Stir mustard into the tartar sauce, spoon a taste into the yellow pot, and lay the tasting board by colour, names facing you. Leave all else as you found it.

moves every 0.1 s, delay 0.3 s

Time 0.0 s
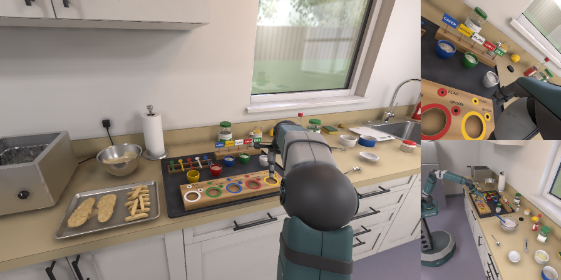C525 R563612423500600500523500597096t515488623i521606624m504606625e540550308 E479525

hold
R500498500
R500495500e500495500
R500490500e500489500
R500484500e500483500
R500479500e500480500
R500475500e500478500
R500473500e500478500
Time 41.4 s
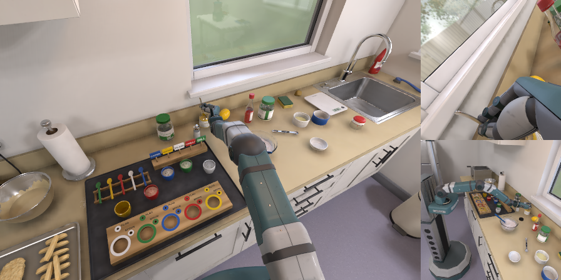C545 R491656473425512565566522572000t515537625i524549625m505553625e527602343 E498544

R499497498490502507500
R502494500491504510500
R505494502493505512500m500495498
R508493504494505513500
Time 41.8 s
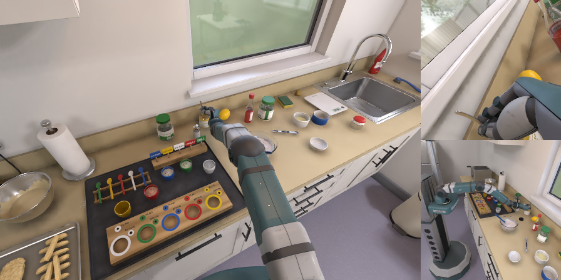C545 R491660473425513565566528570000t514537625i524549625m505553625e527604343 E498544

R508492505495506512500
R509490505495506512500
R509489504494506512500
R509487504493506512500
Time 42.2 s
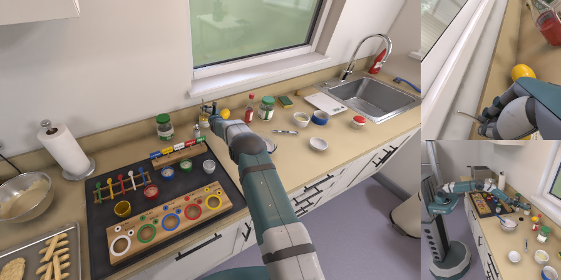C545 R493658473428508569564546562000t514537625i524549625m506553625e527601343 E498544

R508486505493506511500
R508484505494506510500
R508484504494506509500
R509487503493507512500
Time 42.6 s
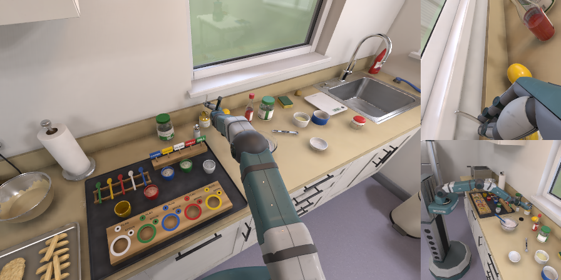C545 R496653475433502574560561552000t514537625i524549625m506553625e528598342 E498544

R510490502492509515500
R511494501492510517500
R510496501492510516500
R506498500495506510500
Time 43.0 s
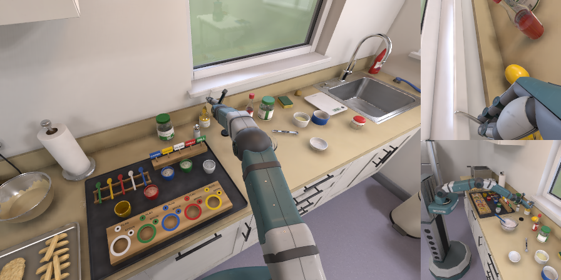C545 R500647477439500580553574541000t514537625i524549625m506553625e529596342 E498544

hold
hold
hold
hold
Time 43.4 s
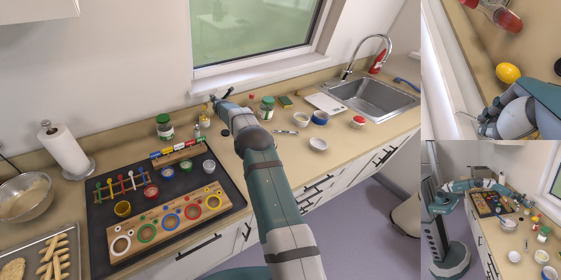C545 R504645478450497587541587527000t514537625i524549625m506553625e530594341 E498544

hold
hold
hold
hold
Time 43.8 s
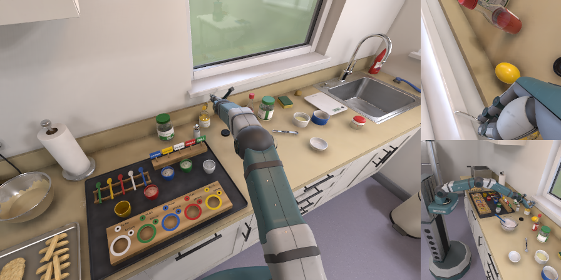C545 R504645478451497587541587527000t514537625i524549625m506553625e530594341 E498544

hold
R505495497500501500500
R511490492
R521484483500502500500t502511497m500495497
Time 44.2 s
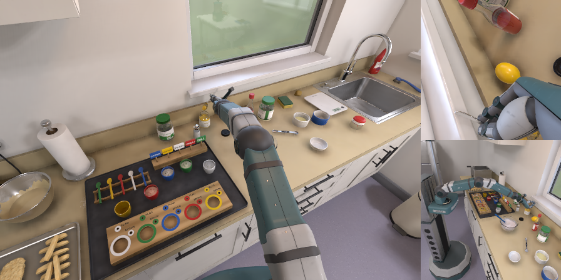C545 R504645478450497587541587527000t514537625i524549625m506553625e530594341 E498544

R530483475499503500500
R537485469500504500500
R541491465500505499500
R543496464500505499500
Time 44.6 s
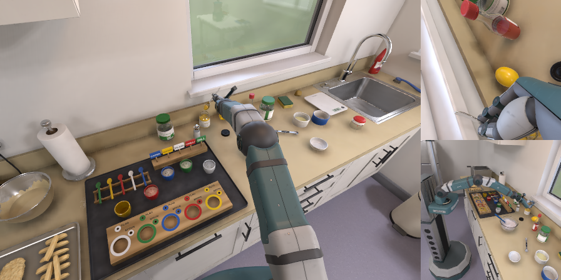C545 R509642475452496588541587526000t514537625i524549625m506553625e532587339 E498544

R544498464499506499500
R544500464499506500500
R545500464500506500500
R545500463500507500500
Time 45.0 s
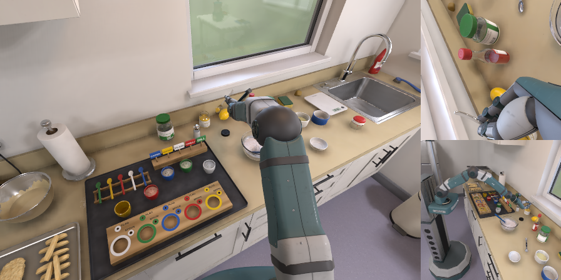C545 R525637461458497591544587523000t515537625i524549625m506552625e538570331 E498544

R545500463500507499500
R545500464500507499500
R544501465500507499500
R543500466500507500500
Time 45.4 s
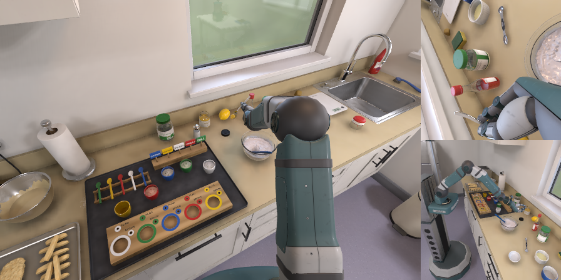C545 R543637446466497594546587519000t515537625i524549625m506552625e544559322 E498544

R540500468500507499500
R530499474501503494500
R518499481502498488500
R504499490503492480500
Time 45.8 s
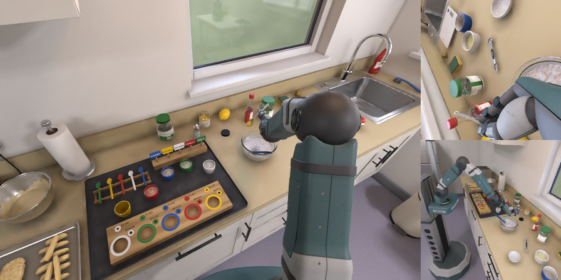C545 R561637432475497597549586515000t515537625i524549625m506552625e550553315 E498544

R492499497504487473500
R485499501504485469500
R481500501505485468500
R479501500505485467500
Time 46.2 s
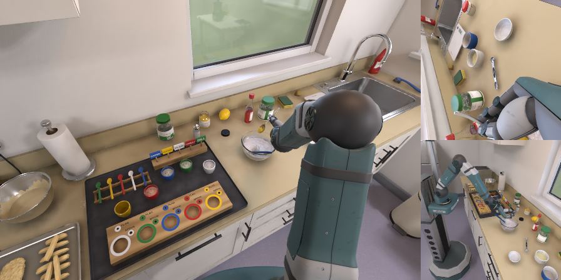C545 R569637424473499596561577518000t515537625i524549625m506552625e553550311 E498544

R478502498505486467500
R479502497505488470500
R482502497505491475500
R487502499504494483500
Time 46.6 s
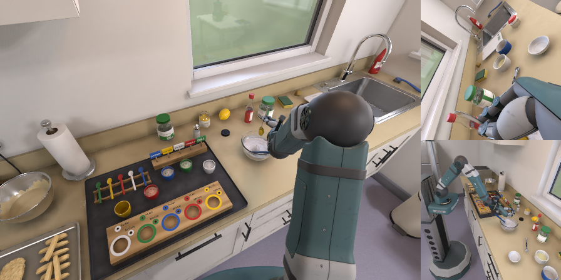C545 R561637423455510589583542537000t515537625i524549625m506552624e552552314 E498544

R493501499502497490500
R496501499501498493500
R496501499501498494500
R496502499501498495500
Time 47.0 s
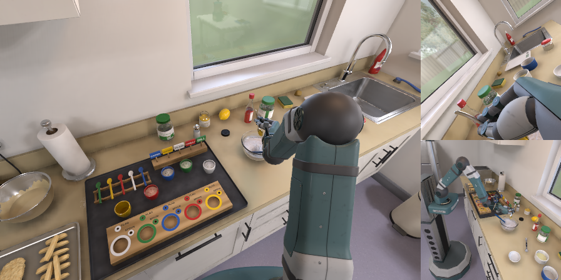C545 R554639422449522583586508550000t515537625i524549625m506552624e550554316 E498544

R496502499501498495500
R496501499501498495500
R496501499501498494500
R497501499501498494500
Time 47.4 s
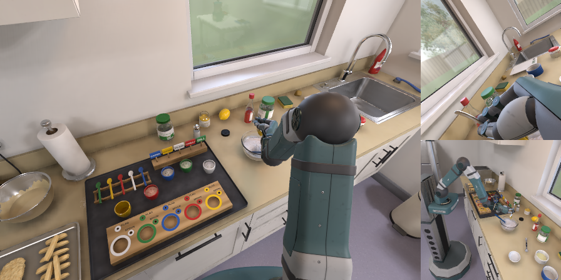C545 R552639422449525582585500553000t515537625i524549625m506552624e550554317 E498544

R497501499502498494500
R496501499502498495500
R496502499501498495500
R496501499501499494500
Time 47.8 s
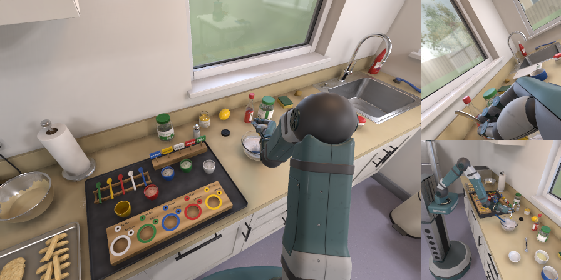C545 R551640421449528582583492555000t515537625i524549625m506552624e550555318 E498544

R497501499501499495500
R498501499501499497500
hold
hold
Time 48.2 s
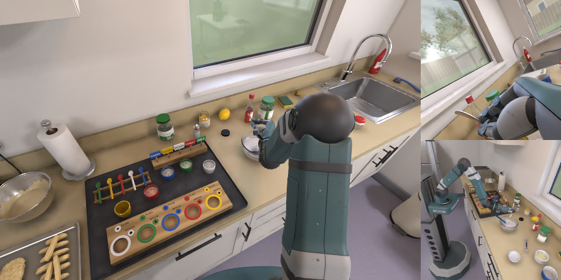C545 R549641421450531581581484556000t515537625i524549625m506552624e549556318 E498544

hold
hold
hold
hold
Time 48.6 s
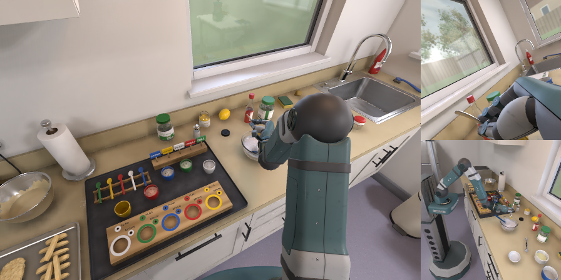C545 R549641421450531581580481556000t515537625i524549625m506552624e549556319 E498544

hold
hold
hold
hold
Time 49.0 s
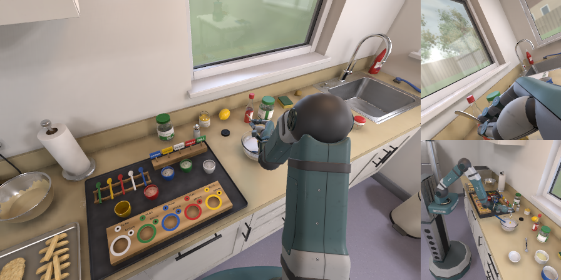C545 R549641421450531581580481556000t515537625i524549625m506552624e549556319 E498544

hold
hold
hold
hold
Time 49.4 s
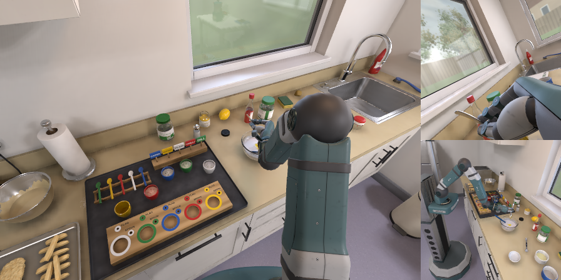C545 R549641421450531581580481556000t515537625i524549625m506552624e549556319 E498544

hold
hold
hold
hold
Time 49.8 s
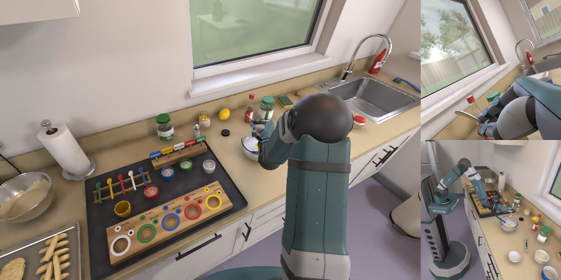C545 R549641421450531581580481556000t515537625i524549625m506552624e549556319 E498544

R503500501499501504500
R507500501498503510500
R513499502496505519500
R517500502495508526500
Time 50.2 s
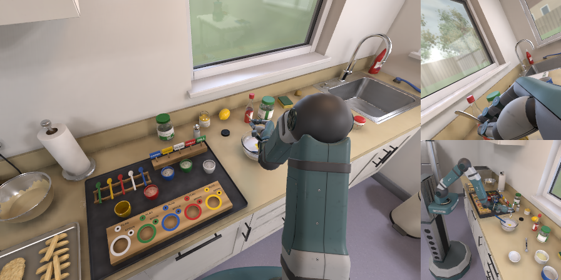C545 R549641421450531581580481556000t515537625i524549625m506552624e549556319 E498544

R520500502494510530500
R522500502494511532500
R522500503494512532500
R521500503495513532500
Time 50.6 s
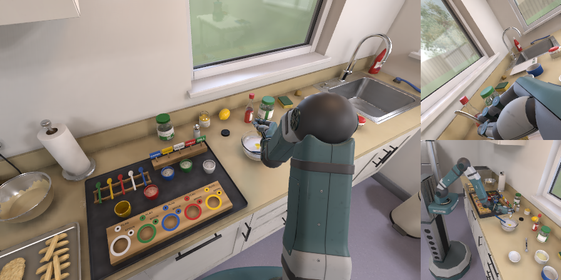C545 R553641421449523583586504551000t515537625i524549625m506552624e550555318 E498544

R518499504495513531500
R513499506495512528500
R500497513496507521500
R485496521498502513500
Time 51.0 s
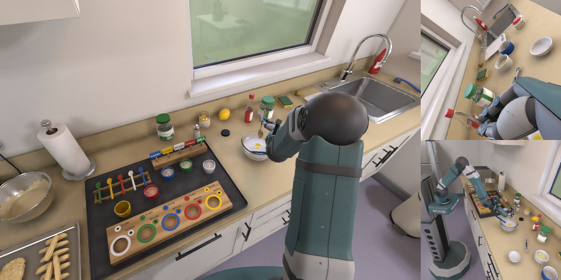C545 R562640423456508590581547535000t515537625i524549625m506552624e552553315 E498544

R470496529499497506500
R460496534499494502500
R455497536500492500500
R454499536500492500500
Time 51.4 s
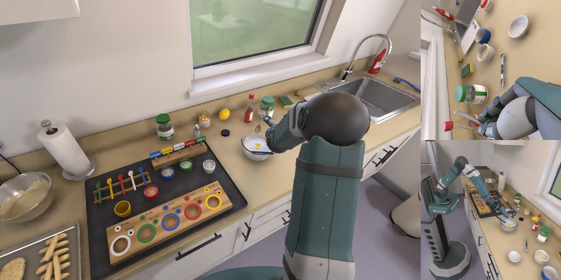C545 R562639428465500594566571524000t515537625i524549625m506552624e551553315 E498544

R454501536500492500500
R454500537500493500500
R454500536500493500500
R454500536500493499500
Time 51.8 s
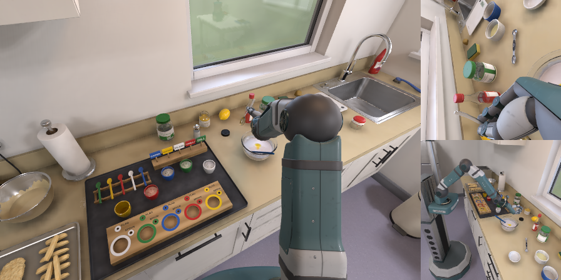C545 R545638442457500590562573530000t515537625i524549625m506552624e546558322 E498544

R454500536500493499500
R454500536500494500500
R456500535500494500500
R458501533501494499500
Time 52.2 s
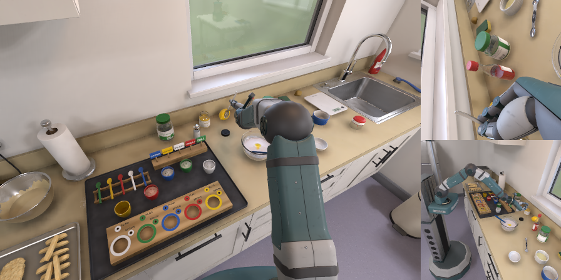C545 R526638457448500585559573535000t515537625i524549625m506552624e539568329 E498544

R462502526503493496500
R467503518506492492500
R475503508511490485500
R480503499515489479500
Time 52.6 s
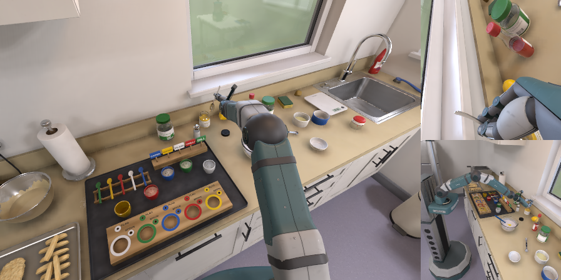C545 R508638472441501581556572540000t515537625i524549625m506552624e532582337 E498544

R483503494515489478500t502512496i498496498m500496498
R486503493513491480500
R492502495509495488500
hold
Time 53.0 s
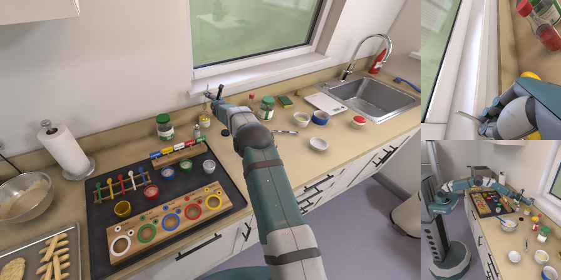C545 R496640475431503572562554557000t515537625i524549625m506552624e529591340 E498544

hold
Ri500498499
hold
hold
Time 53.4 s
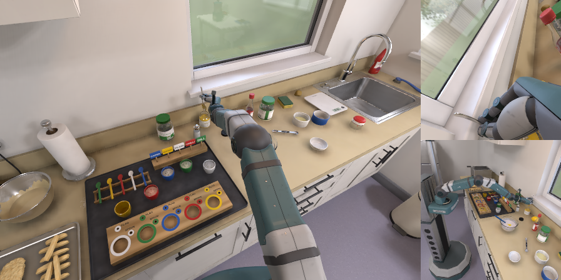C545 R492641473426507567565534568000t514537625i523548625m507552624e528591340 E498544

hold
hold
R500503500
R500508499
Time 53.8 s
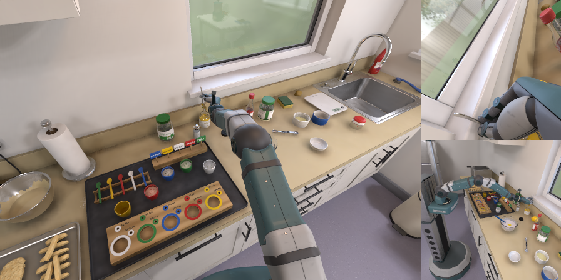C545 R492641473426507567565534568000t514537625i524548625m507552624e527591340 E498544

R499514498502499499500
R498519498503499497500
R497522498504498494500
R497521498505498492500
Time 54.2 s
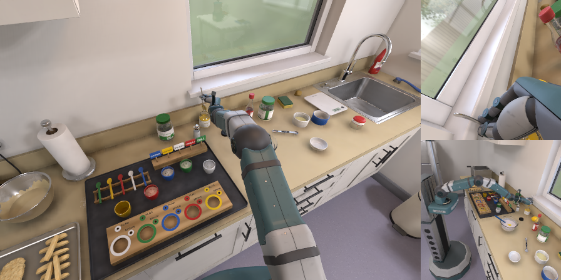C545 R492642473426507567565535568000t514537625i524548625m507552624e527592340 E498544

R499521499504498494500
R501520500
R502519501501500499500
R502518501
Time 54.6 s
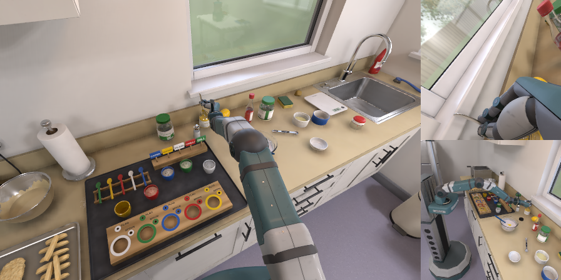C545 R491650472425509566566526571000t514537625i524548625m507552624e527597342 E498544

R501513500499500501500
R500508499496501502500
R499501498493501504500
R499497497491502507500i500499500
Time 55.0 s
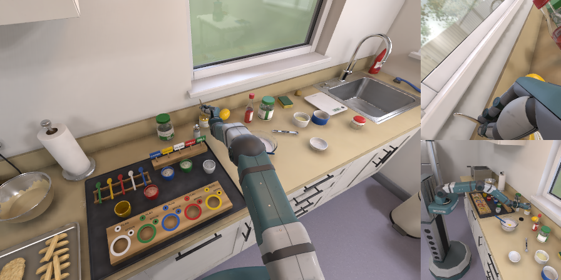C545 R491658473425510566566522572000t514537625i524548625m507552624e527604343 E498544

R502494499491503510500
R505494502492505512500
R507493504494505513500
R508493504495506513500
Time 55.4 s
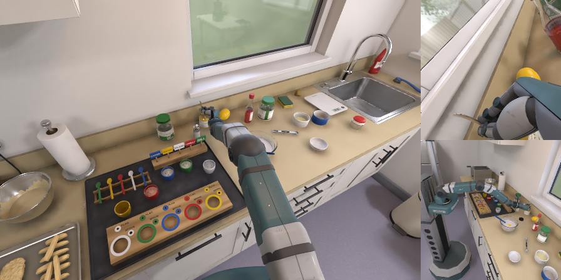C545 R491660472426511566565532568000t514537625i524548625m507552625e526602343 E498544

R509492504494506513500
R509490505493506513500i498496498m499495497
R509487505493506512500
R508486505494506511500
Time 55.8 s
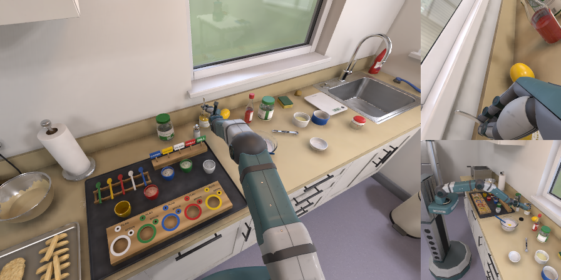C545 R494657473429504570562550560000t515538625i525550626m507553625e527600342 E498544

R508484505494505509500
R508485504493505509500
R509487504491507511500
R510489504490509514500
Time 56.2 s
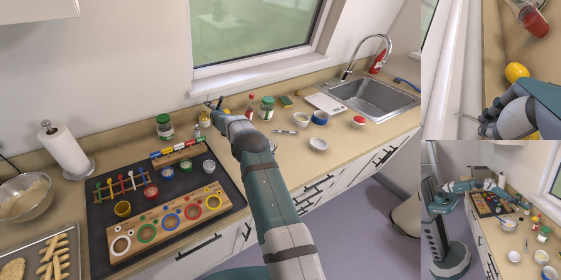C545 R497652475435499576557566550000t514537625i523548625m506552624e528597342 E498544

R509492503489510515500
R508495502490509514500t503512496i500498499m500496498
R505498501493506508500
hold
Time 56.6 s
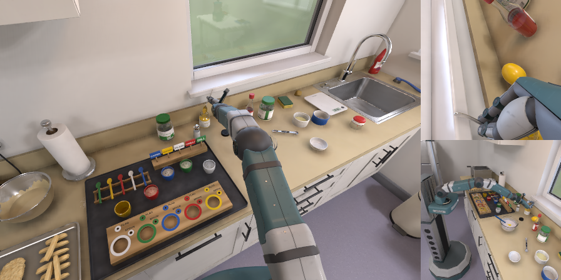C545 R501647477443499582549579536000t514537625i523548625m506552624e529595342 E498544

R501500500
hold
hold
hold
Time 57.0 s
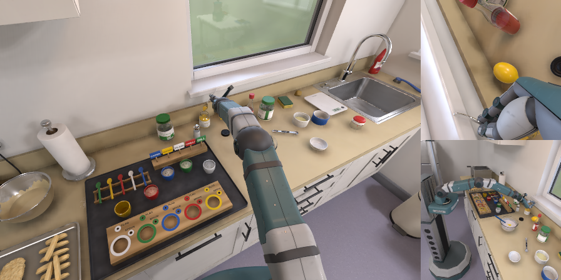C545 R504645478450500587541588523000t515537625i524548625m506552624e530595342 E498544

hold
hold
hold
R504495496
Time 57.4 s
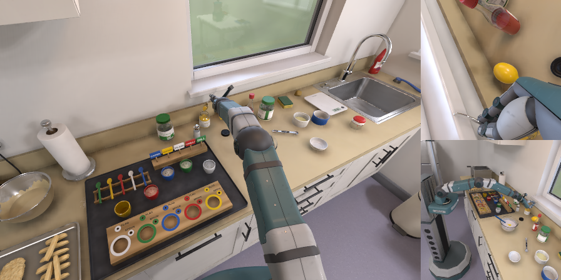C545 R504645478450500587541588523000t515537625i524548625m507552624e530594342 E498544

R510490492500501500500
R521484483501503500500
R530482475501504500500
R538485469500504500500
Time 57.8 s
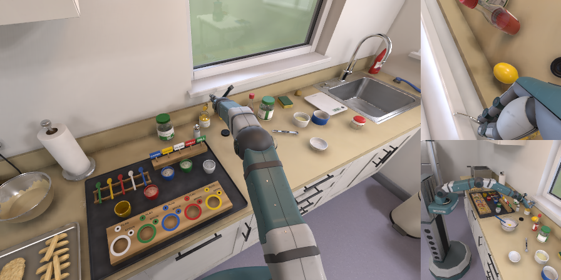C545 R504645478450501587542588523000t515537625i524548625m507552624e530593341 E498544

R541491466500505500500
R544496464500505500500
R544499464501506499500
R545500463501506499500
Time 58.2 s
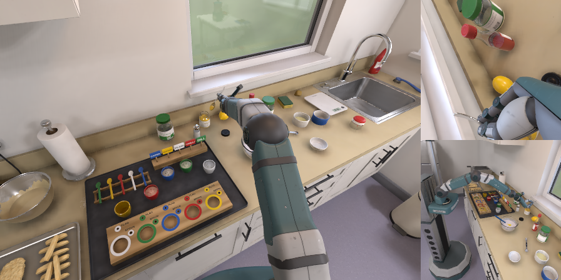C545 R515639469454499589543588522000t515537625i524548625m507552624e534577335 E498544

R545500463500506499500
R545500464500507500500
R545500464500507500500
R545500464501507499500
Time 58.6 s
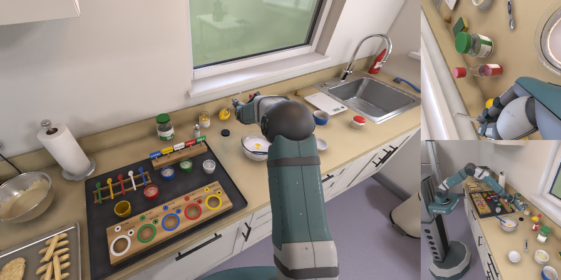C545 R534638454461499592545587520000t515537625i524548625m507552624e541564327 E498544

R545500464501507499500
R543500466500507499500
R540500468500507498500
R530500474501503494500
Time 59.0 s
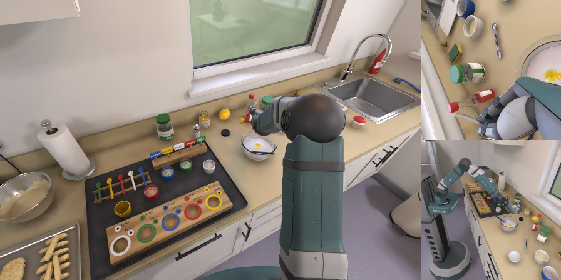C545 R552637439470498595547587516000t515537625i524548625m507552624e547555318 E498544

R518500482502498488500
R503499492503491479500
R491498498504487472500
R483499501505485469500
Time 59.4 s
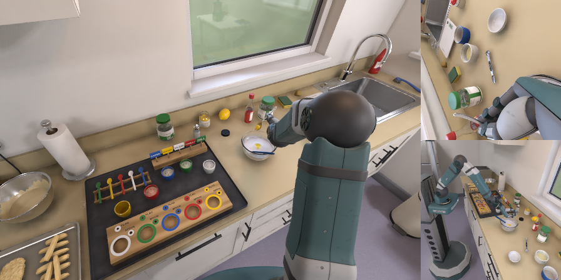C545 R567637426478498597552585513000t515537625i524548625m507552624e552550312 E498544

R480500501505485467500
R479501499505485466500t503513496i499499500
R478502498505486467500
R479503497505488470500
